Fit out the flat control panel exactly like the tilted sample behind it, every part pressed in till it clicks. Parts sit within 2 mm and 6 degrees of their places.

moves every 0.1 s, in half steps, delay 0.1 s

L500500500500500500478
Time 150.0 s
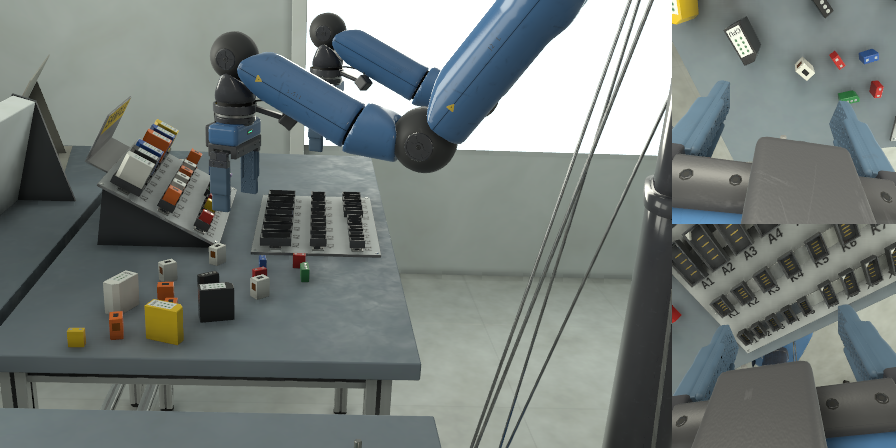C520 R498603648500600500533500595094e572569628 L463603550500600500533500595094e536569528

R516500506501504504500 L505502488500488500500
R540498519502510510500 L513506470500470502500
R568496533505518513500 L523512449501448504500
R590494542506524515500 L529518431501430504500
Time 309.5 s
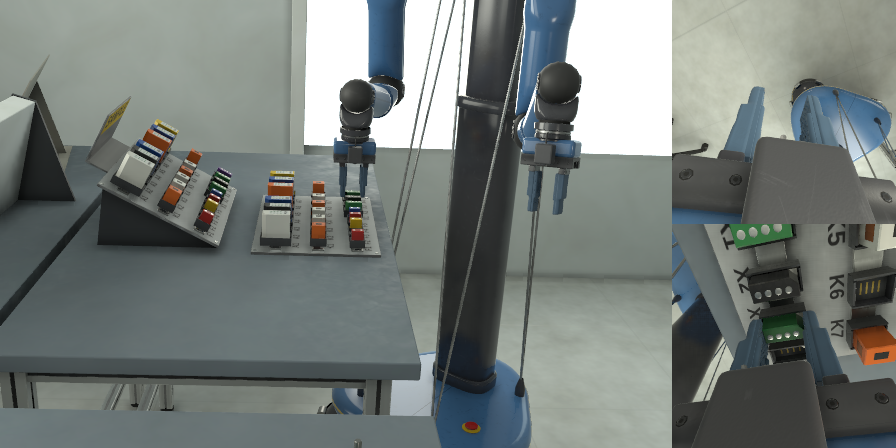C520 R516641681500600500400500498035e537592758 L601615584497598480416508554035e613595665

hold
R500510502502500500510
R500502502502500500513
R500500502
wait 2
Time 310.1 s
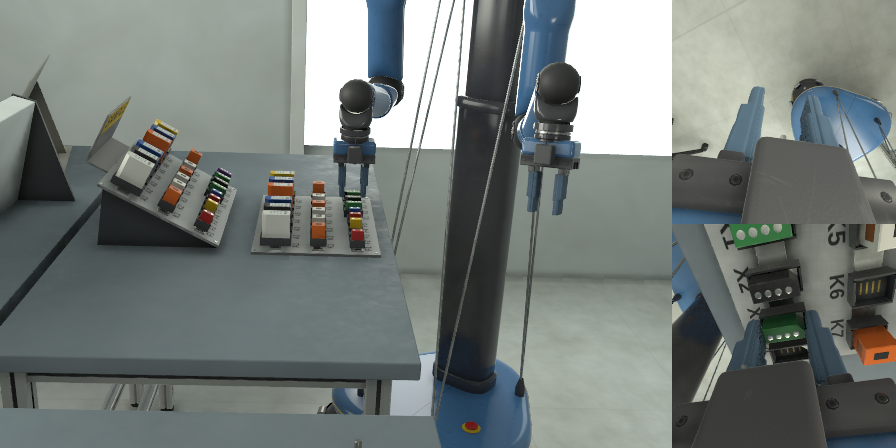C520 R516641681500600500400500498046e537592758 L600615584497598480416508554035e613595665

R500494500
R494472501500502500500
R483448506498506500504
R455436519498516500500
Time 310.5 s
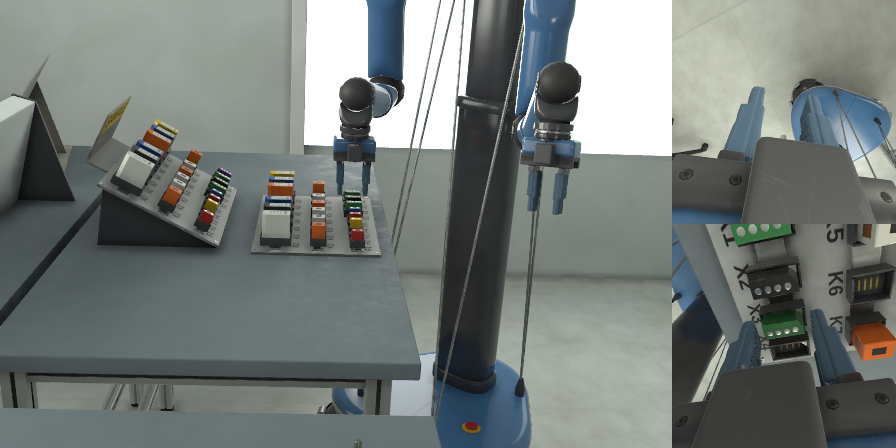C520 R515638682500600500400500498048e537592757 L600614584497598480416508554035e613595665

R424438533496526501500
R401462542497534503500
R390486547499536502500
R387498550499538504500
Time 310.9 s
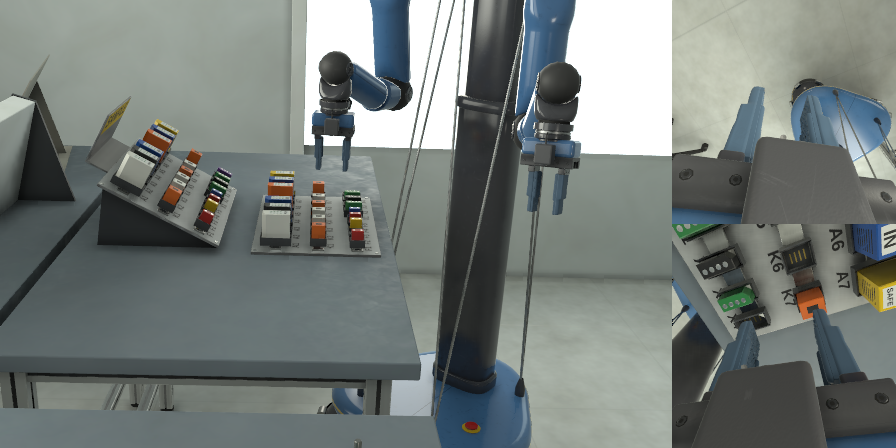C520 R500626688499600497401500516052e543592753 L600614584497598480416508554035e613595665

R385500551499540504500
R385500551501538504500
R385500551501538506500
R385500551501540504500
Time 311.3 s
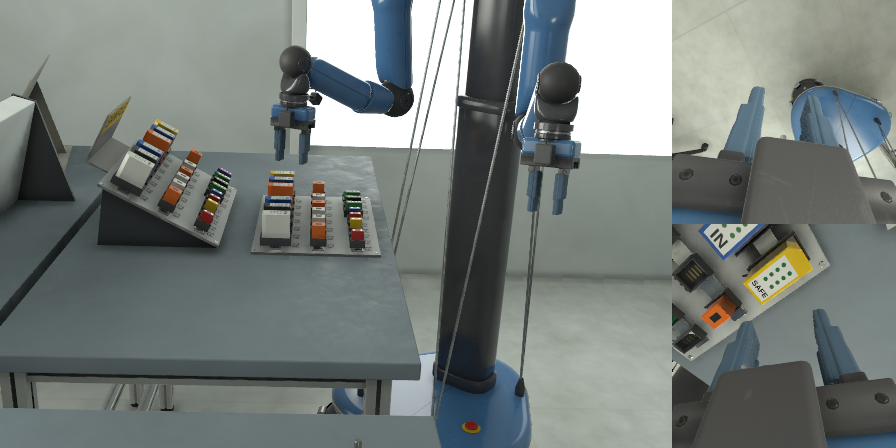C520 R476626699497600497410499543052e541594741 L600615584497598480416508554035e613595665

R385500551500540502500
R382502549502538500500
R382504549503538497500
R385504551503538495500
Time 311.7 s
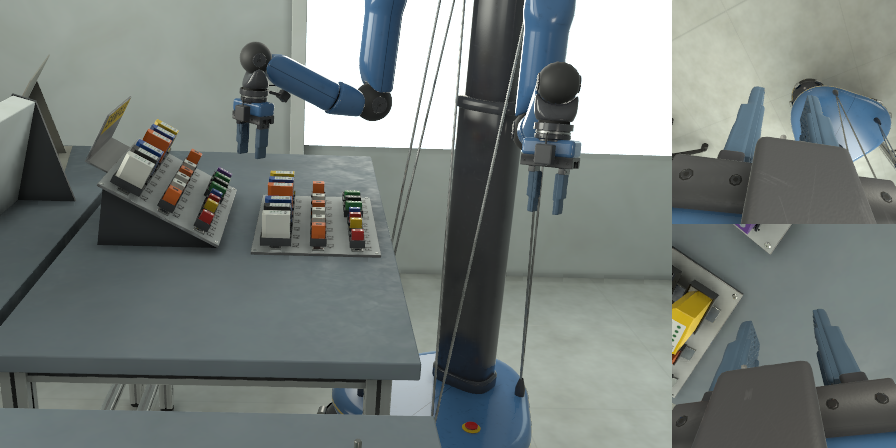C520 R451626710496600498426499568052e525595733 L600614584497598480416508554035e613595665

R385504551502540493500
R385504551503540495500
R385504551502538500500
R386502548500538502500
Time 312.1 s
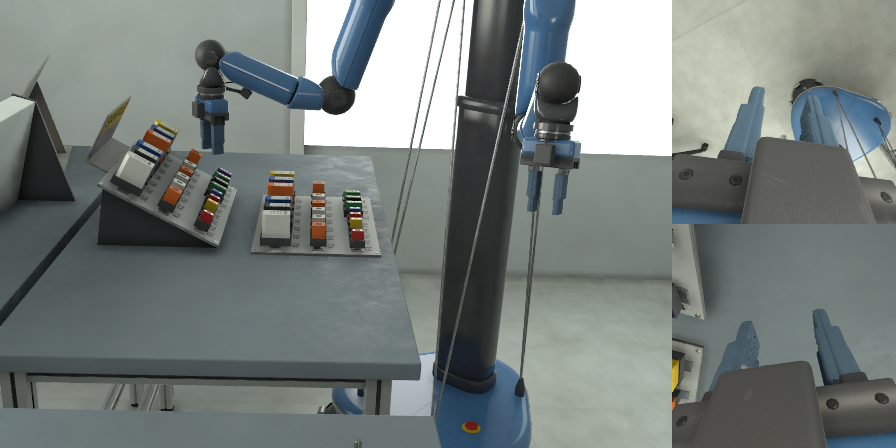C520 R426627721501600500449501586052e501590731 L600615584497598480416508554035e613595665

R386502548500540502500
R384502549500540502500
R386502548500538502500
R397504543500534502500
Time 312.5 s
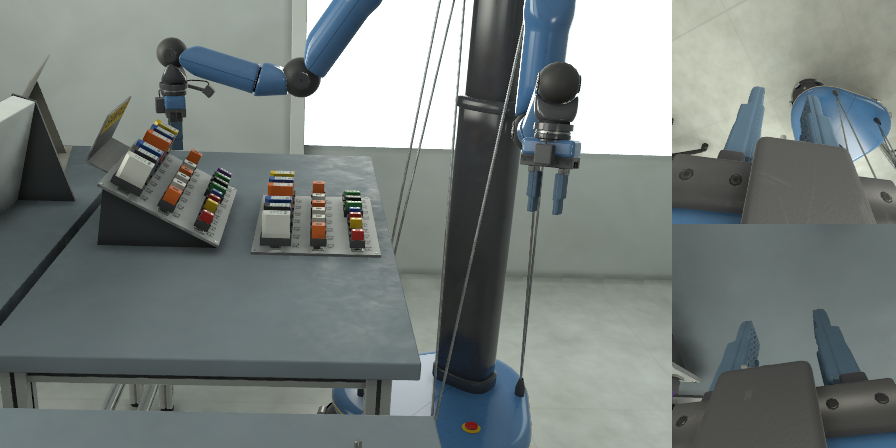C520 R401628731501600500476500597052e480579733 L600615584497598480416508554035e613595665

R414508537500528502500
R440514525500520502500
R464518515500512502500
R483512506500506502500
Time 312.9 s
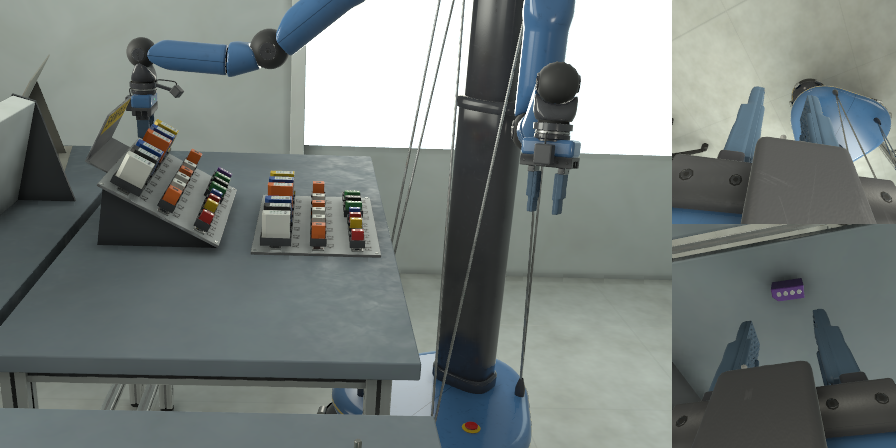C520 R382630740501600500497500600052e462564737 L600614584497598480416508554035e613595665

hold
R500500498
hold
hold
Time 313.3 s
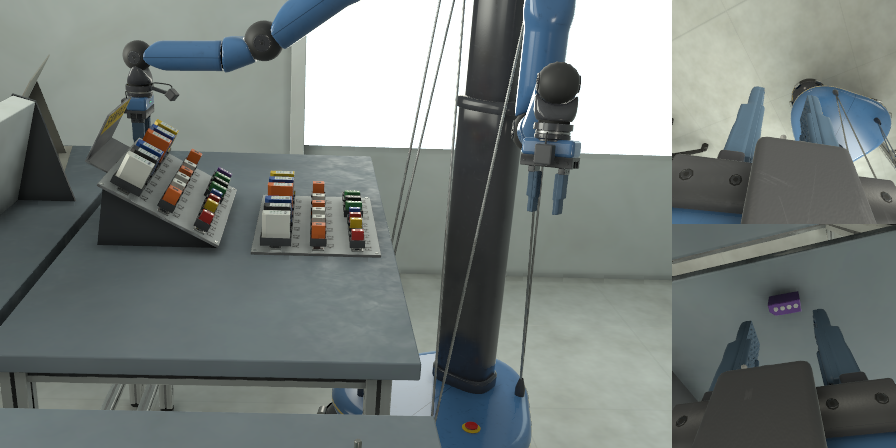C520 R380631740500600500500500600052e459561737 L600615584497598480416508554035e613595665

hold
R500504500 L500504500
R500516500e500516500 L500516500e500518500
R500528500e500532500 L500530500e500532498
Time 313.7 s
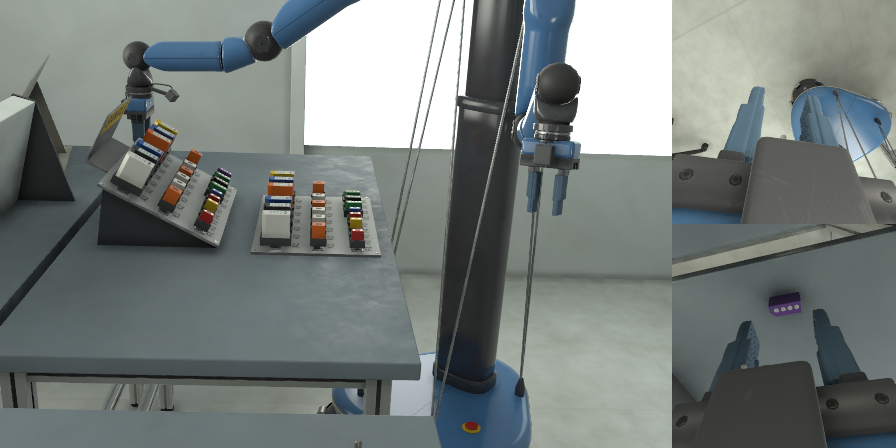C520 R380632740500600500500500600052e459561737 L600615584497598480416508554035e613595665

R500530500e500536500 L500530500e500534498
R498518500e500520500 L500518500e500522498
hold
hold
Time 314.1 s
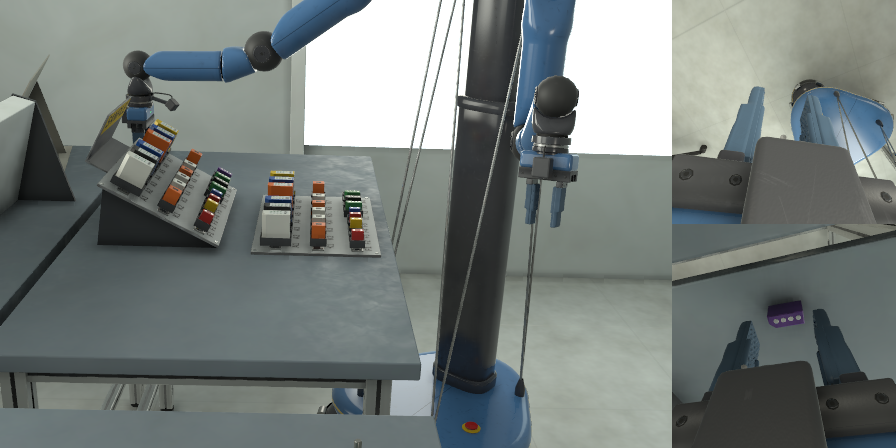C520 R380638740500600500500500600052e459567737 L600621584497598480416508554035e613601665

R502500500
hold
hold
R502516500
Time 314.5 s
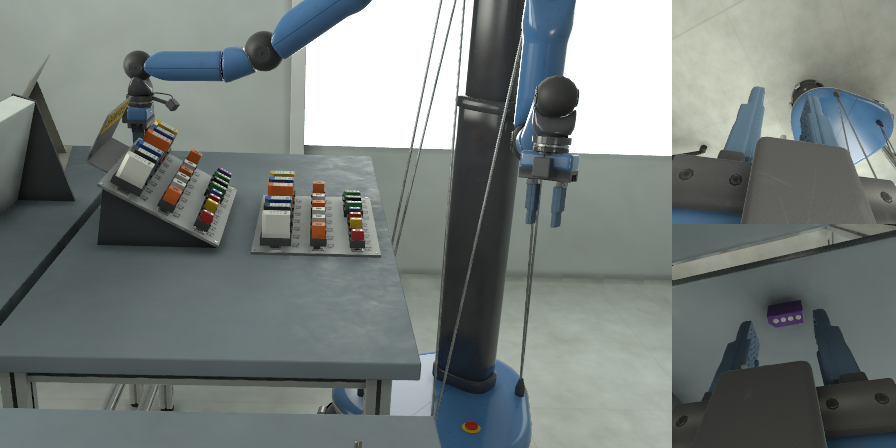C520 R380638740500600500500500600052e459567737 L600621584497598480416508554035e613601665

R504532501
R502534501
R500528500500500500460
R502516500500500500460
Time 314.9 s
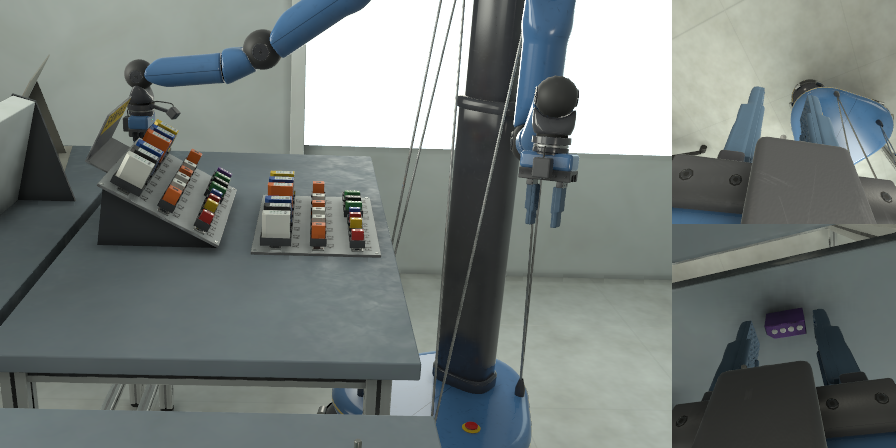C520 R381644740500600500500500600052e458566737 L600621584497598480416508554035e613601665

R502504500500500500460
hold
R500498500500500500460
R500500500500500500490
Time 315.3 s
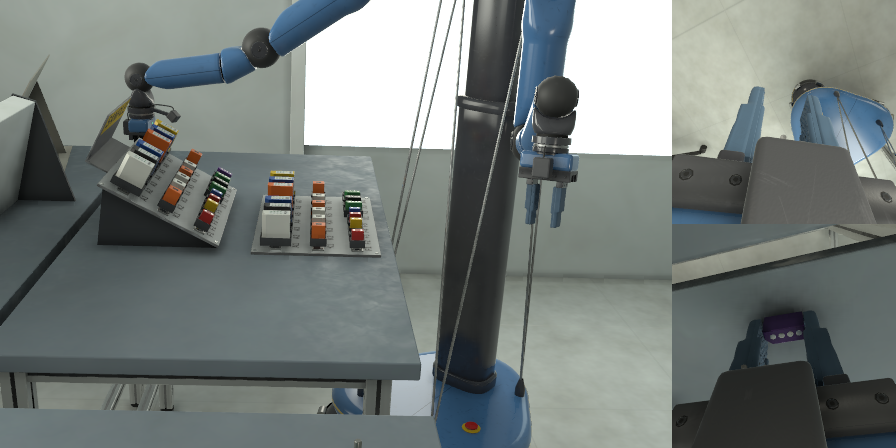C520 R381645740500600500500500600035e458565737 L600621584497598480416508554035e613601665

R502498500500500500490
R517484502500504500490
R534468504500510500500
R556468503500516500500
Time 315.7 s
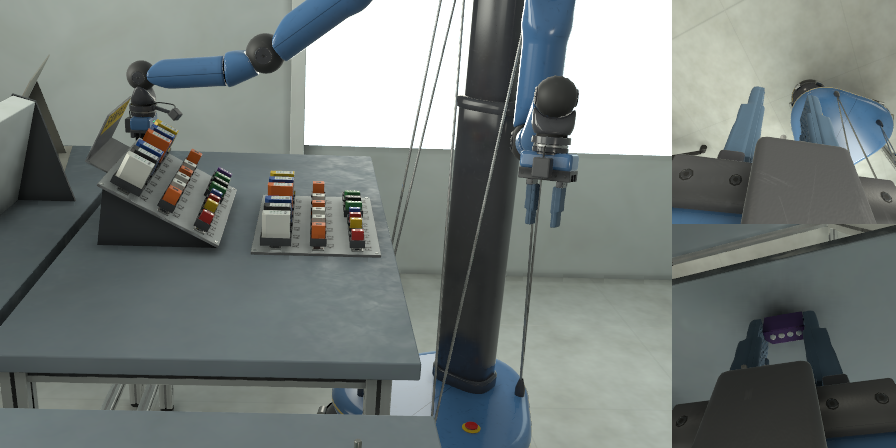C520 R383643740500600500502500600035e460568737 L600621584497598480416508554035e613601665

R576474500500522500500
R587478495500526500500
R600478486500530498500
R611478473500534498500
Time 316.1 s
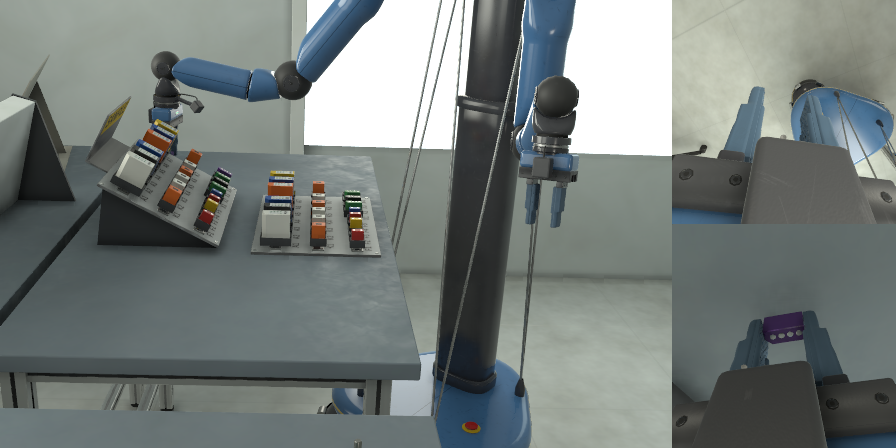C520 R399637740499600500519500598035e477584737 L600621584497598480416508554035e613601665

R616478462501538498500
R616476453500538500500
R612474444498538507500
R609472439495538514500
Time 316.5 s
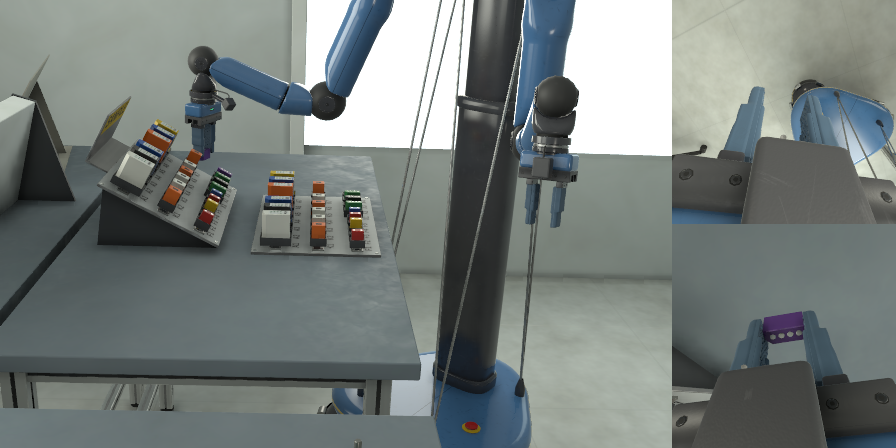C520 R424632731497600500546501589035e499596734 L600621584497598480416508554035e613601665

R607472433494538516500
R605472431491538514500
R602474430488536509500
R602476430485536506500
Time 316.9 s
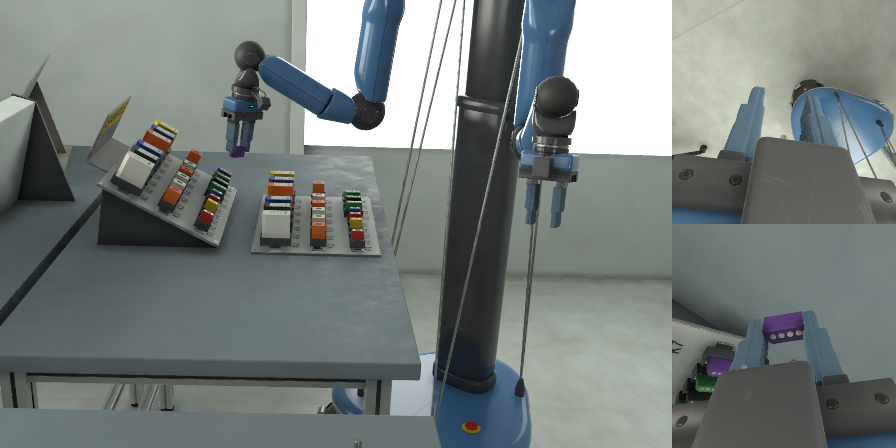C520 R447625716486599498568512572035e524601733 L600621584497598480416508554035e613601665

R602482430486536501500
R603488432486536495500
R606494437486536491500
R610498443487538489500
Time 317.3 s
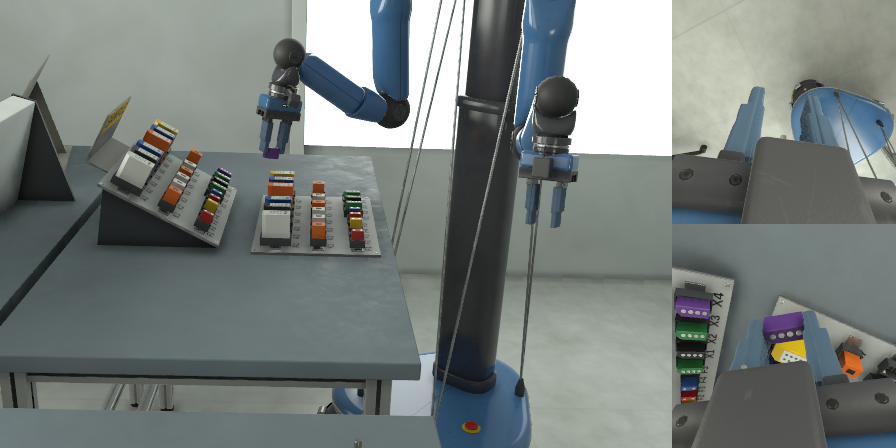C520 R469622701484598493585518550035e540601739 L600621584497598480416508554035e613601665

R614502452488538486500
R618506459492538485500
R619516471498536484500
R613528483504534483500
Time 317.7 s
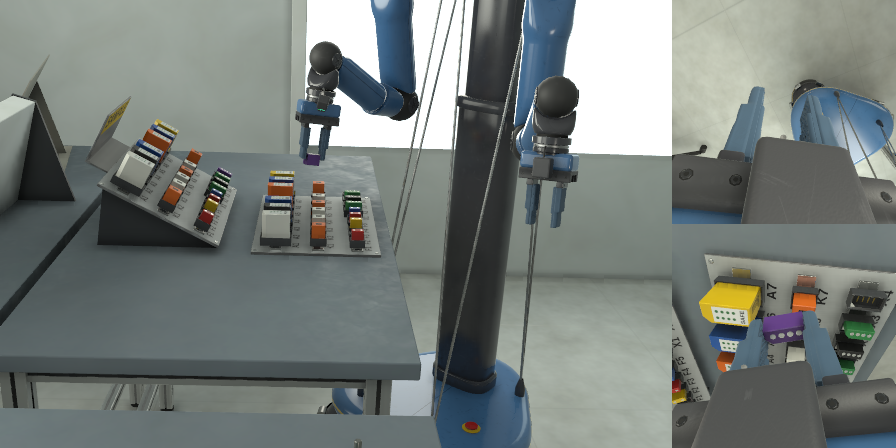C520 R494623692490599490597512523035e546598752 L600621584497598480416508554035e613601665

R597544493510530483500
R576556500515524486500
R548554501510514491500
R525542502503508495500
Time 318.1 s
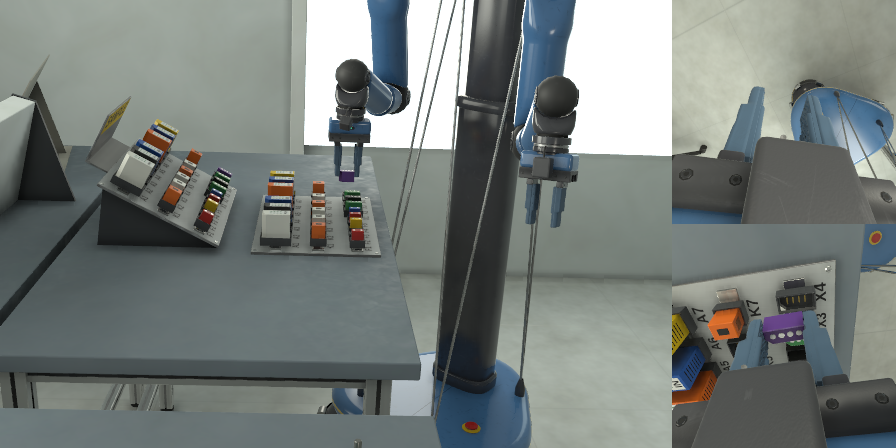C520 R513632690499600500600501504035e541596762 L600621584497598480416508554035e613601665

R511522502
R504508501
hold
hold
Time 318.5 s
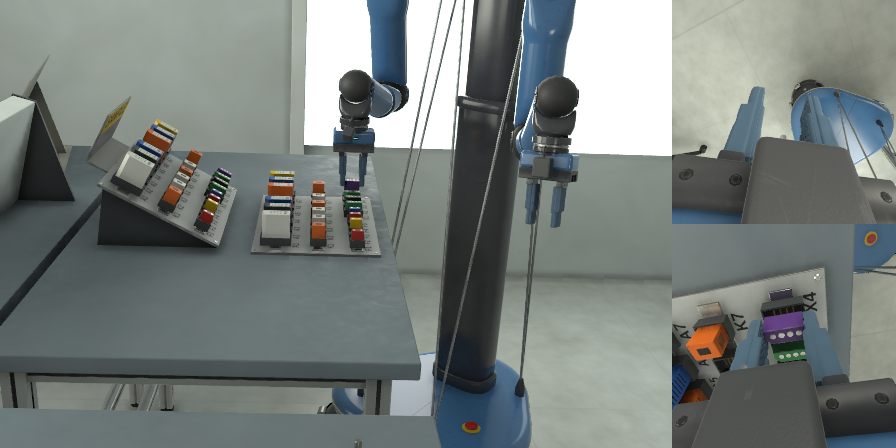C520 R515637691500600500600500501035e541596764 L600621584497598480416508554035e613601665

R500502500
R500506502
R500510502
R500512502
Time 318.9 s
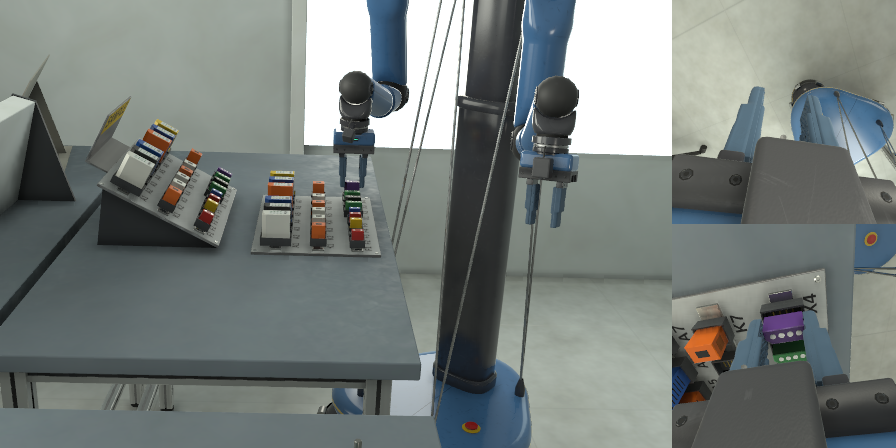C520 R515638691500600500600500502035e541595765 L600621584497598480416508554035e613601665

R500514500
R502516500
R502520500
R500524500
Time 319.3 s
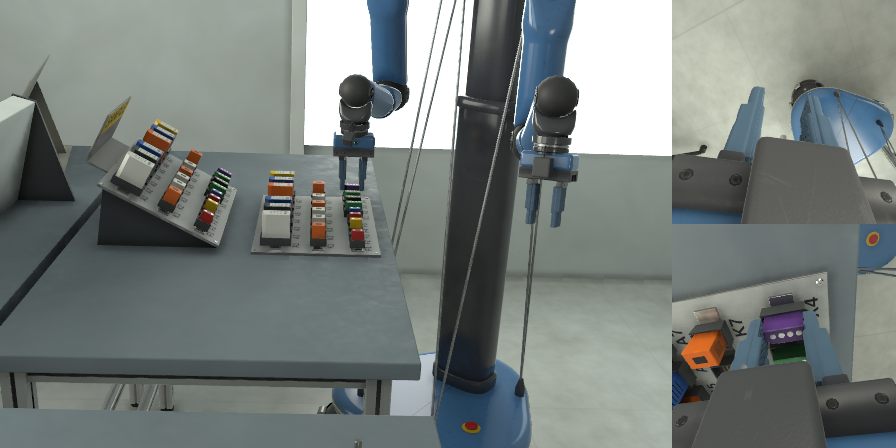C520 R515640691500600500600500501035e541595765 L600621584497598480416508554035e613601665

R500520500
hold
hold
hold
R500508500502498500510
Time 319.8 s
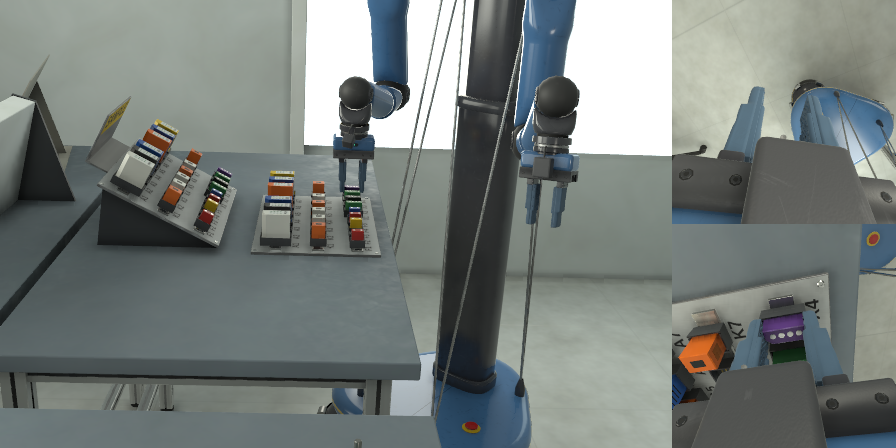C520 R515641691500600500600500502035e541595765 L601621584497598480416508554035e613601665

R500500500502498500513
R500500500500500500500
hold
hold
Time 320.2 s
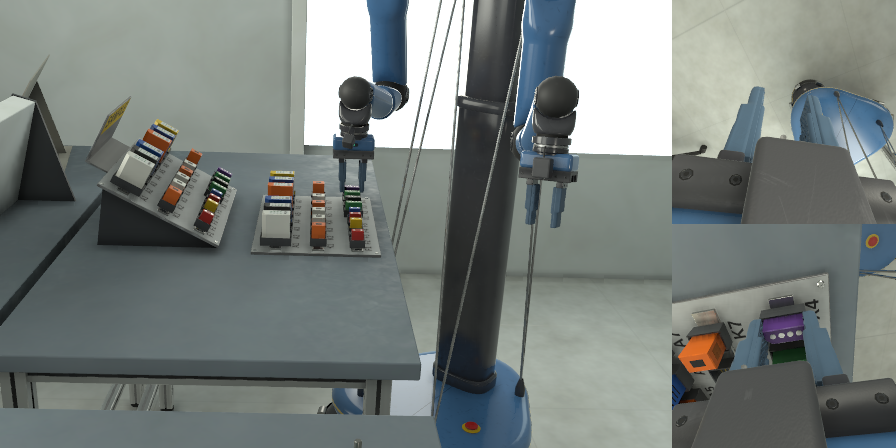C520 R515641691500600500600500502042e541595765 L600621584497598480416508554035e613601665

hold
hold
R500496500
R501476498
R500454490498498500522
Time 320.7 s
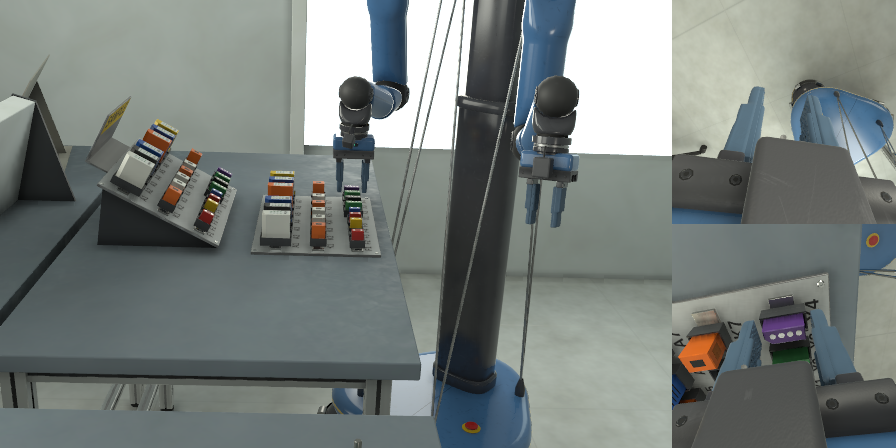C520 R515640691500600500600500502048e541595765 L600621584497598480416508554035e613601665

R499438469490494502500
R498430449483490506500
R497434445481488507500
R498446449481490505500
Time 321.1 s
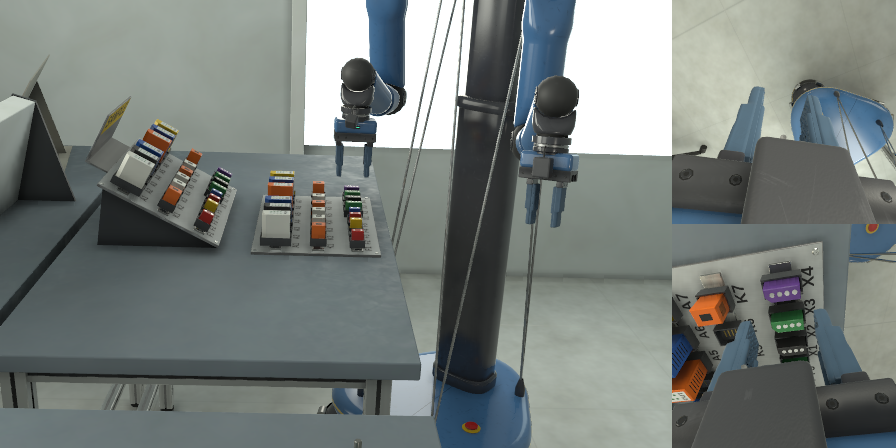C520 R515628684498600493600503506061e538597760 L600621584497598480416508554035e613601665

R498466459486492503500
R499482471492494502500
R501494485
hold
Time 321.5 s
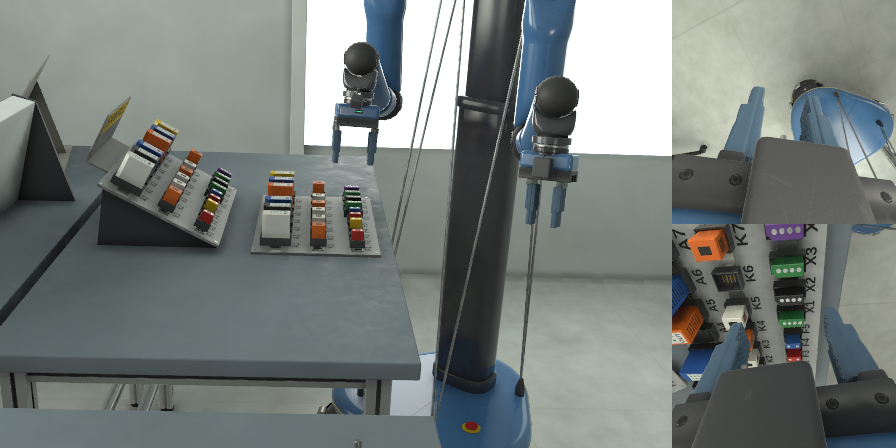C520 R515620676496598483599507512070e536599754 L600621584497598480416508554035e613601665

hold
hold
hold
hold
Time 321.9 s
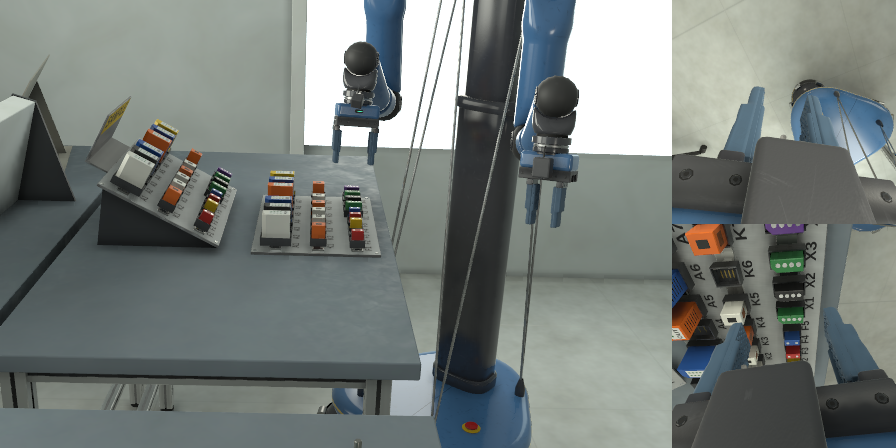C520 R515620675496598482599507512070e535599754 L600621584497598480416508554035e613601665

hold
hold
hold
hold
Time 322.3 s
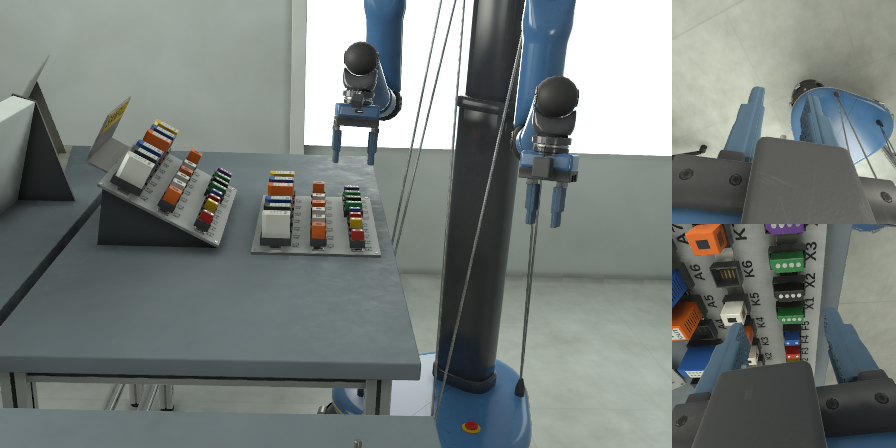C520 R515620675496598482599507512070e535599754 L600621584497598480416508554035e613601665

done
